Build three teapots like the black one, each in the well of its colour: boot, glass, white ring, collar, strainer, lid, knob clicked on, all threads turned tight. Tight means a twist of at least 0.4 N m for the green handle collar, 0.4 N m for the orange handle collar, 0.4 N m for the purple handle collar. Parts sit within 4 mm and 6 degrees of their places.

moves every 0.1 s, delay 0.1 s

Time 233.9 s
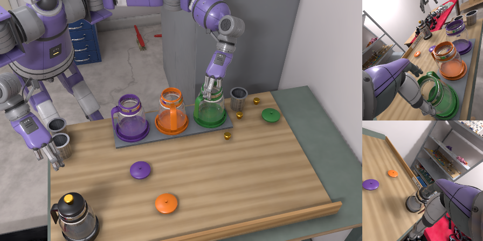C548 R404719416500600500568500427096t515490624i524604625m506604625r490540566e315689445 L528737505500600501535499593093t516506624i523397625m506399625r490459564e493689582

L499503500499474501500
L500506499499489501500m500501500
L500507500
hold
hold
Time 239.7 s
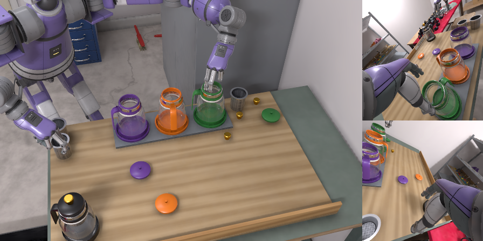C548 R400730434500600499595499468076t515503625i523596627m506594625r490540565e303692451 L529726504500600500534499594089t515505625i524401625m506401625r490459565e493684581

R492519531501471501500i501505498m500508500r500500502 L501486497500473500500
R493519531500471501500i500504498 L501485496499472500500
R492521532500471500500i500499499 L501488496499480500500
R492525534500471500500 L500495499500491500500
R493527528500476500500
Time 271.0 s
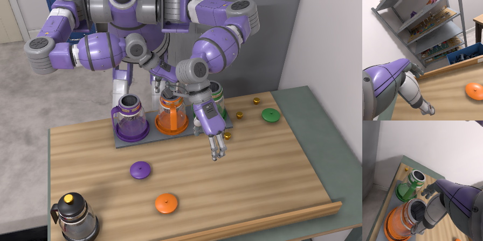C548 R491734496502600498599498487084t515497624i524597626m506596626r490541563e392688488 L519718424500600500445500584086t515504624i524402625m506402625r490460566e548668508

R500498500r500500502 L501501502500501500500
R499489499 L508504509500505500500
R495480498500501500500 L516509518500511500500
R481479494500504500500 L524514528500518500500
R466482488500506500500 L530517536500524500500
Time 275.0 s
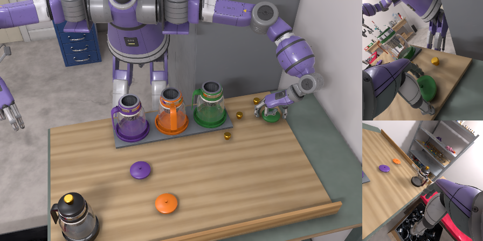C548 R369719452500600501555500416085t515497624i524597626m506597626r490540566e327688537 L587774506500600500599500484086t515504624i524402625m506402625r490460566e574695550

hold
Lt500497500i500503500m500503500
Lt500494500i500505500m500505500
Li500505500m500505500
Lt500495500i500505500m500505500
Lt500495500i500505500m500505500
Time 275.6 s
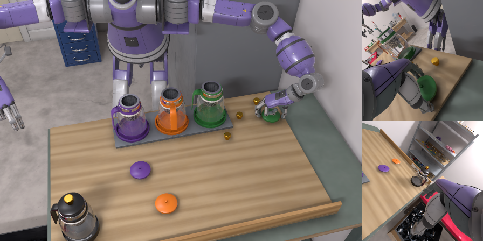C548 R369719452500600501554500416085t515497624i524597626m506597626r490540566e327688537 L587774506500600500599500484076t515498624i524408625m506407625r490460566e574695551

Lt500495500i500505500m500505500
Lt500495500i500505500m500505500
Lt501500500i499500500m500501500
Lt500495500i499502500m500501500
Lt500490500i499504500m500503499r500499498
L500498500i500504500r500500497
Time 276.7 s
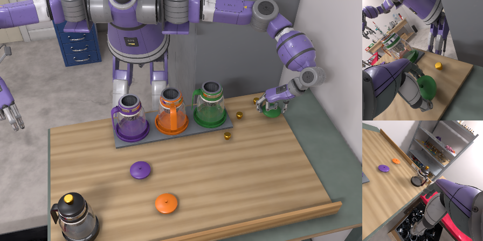C548 R369719452500600501554500416085t515497624i524597626m506597626r490540566e327688537 L586764506500600500599500485067t515494624i524412625m506412625r490460561e574695556

L469458501500494500500r500499497e501499527
L464464501500493501500e499501523
L459467500500492501500e499503520
L456468499500491501500r500499499e498504517
L455470500501491501500
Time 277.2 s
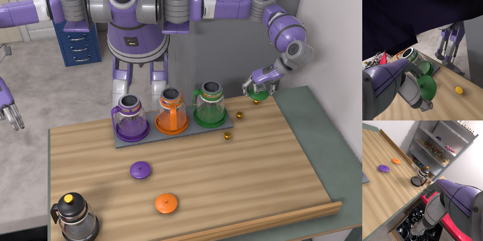C548 R369719452500600501554500416085t515497624i524597626m506597626r490540566e327688537 L571744506501600499600499495066t515494624i524412625m506413625r490459557e574695571

L456470500500492502500
L456471499500492502500r500499499
L454471499500491501500
L454475500500492501500
L456488500500493502500e500501498
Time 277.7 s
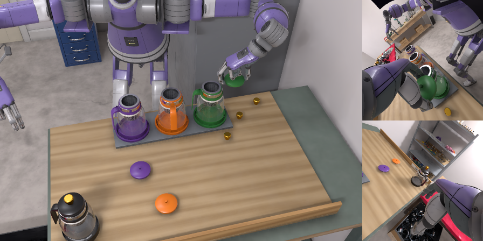C548 R369719452500600501554500416085t515497624i524597626m506597626r490540566e327688537 L544726506501600500599499513066t515494624i524412625m506413625r490457556e573696575

L460502499500494502500e500502498
L474515499e500501501
L487521500500498501500e498502502
L496515500
hold
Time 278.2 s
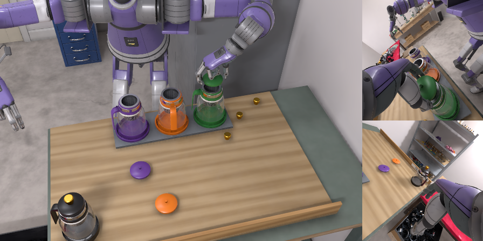C548 R369719452500600501554500416085t515497624i524597626m506597626r490540566e327688537 L527728506500600500598500522066t515494624i524412625m506413625r490457556e573696575

hold
hold
L501505499
L501510498501500500500
L500511498
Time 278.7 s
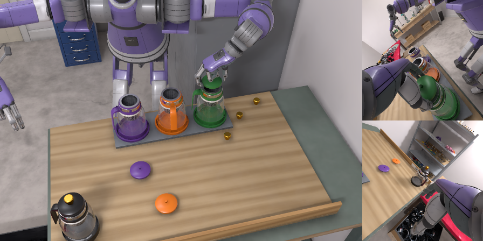C548 R369719452500600501554500416085t515497624i524597626m506597626r490540566e327688538 L527730506500600500598500522066t515494624i524412625m506413625r490457556e573697576

L500509499
L501507500
L501504500
L501503499
hold
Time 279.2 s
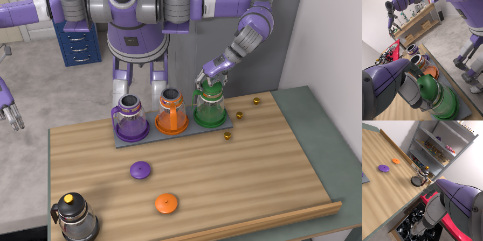C548 R369719452500600500554500416085t515497624i524597626m506597626r490540566e327688538 L528734505500600501598500522066t515494624i524412625m506413625r490457556e573696576

L500501500
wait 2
Lt500495500i500502500m500502500
Lt501500500i500500501m500501500
Lt500501500i500499500m500499500
Lt500502500i500499500m500498500
Lt500502500i500498500m500497500
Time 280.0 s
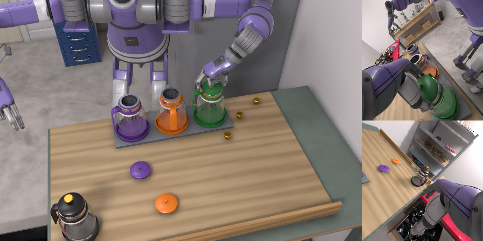C548 R369719452500600501554500416085t515497624i524597626m506597626r490540566e327688538 L528735505500600500598500522069t515496624i524411626m506411625r490457556e573696576

Lt500503500i500497500m500497500
Lt500508500i500492500m500492500r500501504
Lr500503506
Lr500503507
Lr500501506
L500494500
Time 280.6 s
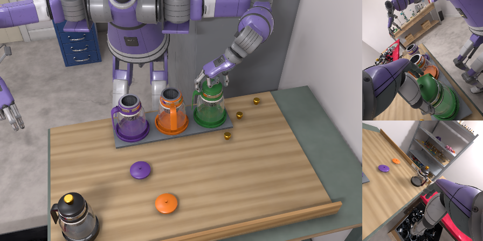C548 R369719452500600501554500416085t515497624i524597626m506597626r490540566e327688538 L528735505500600500598500522086t515504624i524403626m506403625r490460562e573696576

L500483500
L496480490500498500500r500500501
L490483475500494500500r500500501
L484492461500490500500
L481503455500487500500
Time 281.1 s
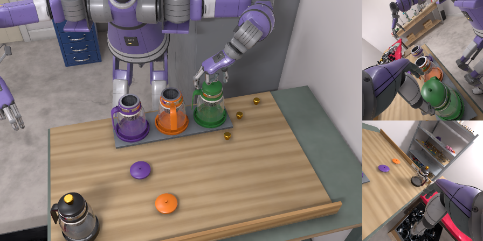C548 R369719452500600500554500416085t515497624i524597626m506597626r490540566e327688538 L526728500500600500597500526087t515504624i524402626m506402625r490460566e574694570

L481510454500485500500
L481512453500484500500
L481513453499483500500
L481513453499483500500
L480513452499482500500
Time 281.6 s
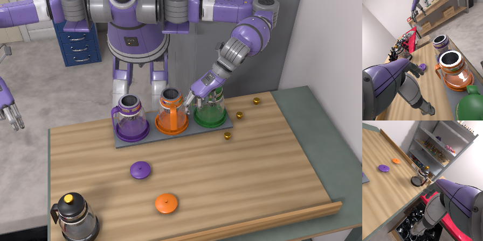C548 R369719452500600501554500416085t515497624i524597626m506597626r490540566e327688538 L515732475500600501586500551087t515504624i524402626m506402625r490460566e573690548

L480512452499481499500e487494459
L481512453499481499500e485493461
L481512453499482500500e481493460
L481512453499482500500
L481511452498482499500
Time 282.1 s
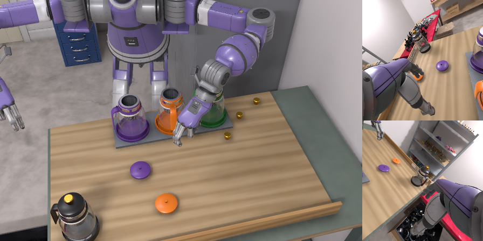C548 R369719452500600501554500416085t515497624i524597626m506597626r490540566e327688537 L504738449500600502564499577087t515504624i524402626m506402625r490460566e565687526

L481513452499482499500
L481514452499482500500
L481516452499483500500
L483519456499485499500e462506466
L485525461499486499500e463507472
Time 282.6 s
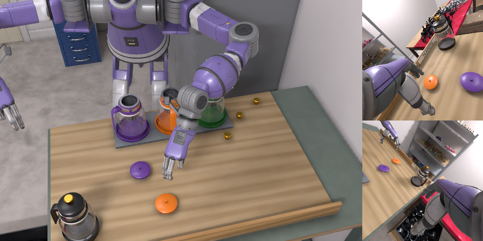C548 R369719452500600501554500416085t515497624i524597626m506597626r490540566e327688537 L494745423499600501535499594087t515504624i524402626m506402625r490460566e548688504

L488533467499488500500
L492534478499492500500
L496532488499495499500
L499522495499497499500
hold
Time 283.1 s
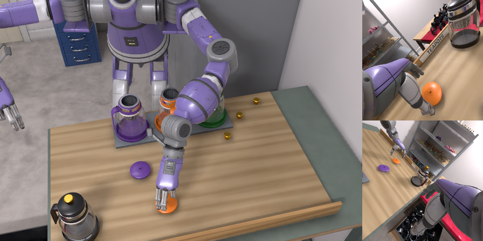C548 R369719452500600501554500416085t515497624i524597626m506597626r490540566e327688537 L487761408499600501518499598087t515504624i524402626m506402625r490460566e532695493

hold
hold
hold
L501513500499500500500
L502525499
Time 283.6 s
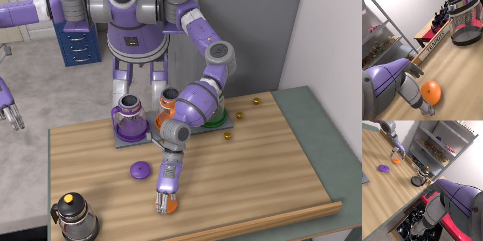C548 R369719452500600500554500416085t515497624i524597626m506597626r490540566e327688538 L488764408500600500516500599087t515504624i524402626m506402625r490460566e531696493

L502527500
L500518499
L500510500
Le499498499
hold
